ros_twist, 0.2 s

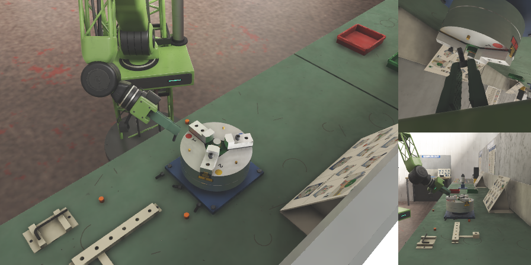R 751 70 168, 42 74 -52, -83 7 -56, 12. Base. Camera 1393 -28 838, -68 16 -72, 20 98 2

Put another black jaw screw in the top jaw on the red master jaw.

twist: {linear: {x: -0.055, y: 0.162, z: 0.004}, angular: {x: 1.10, y: 0.95, z: -0.72}}
gripper: {position: 0.000}
cmd_vel: {linear: {x: 0.000, y: 0.000}, angular: {z: 0.00}}
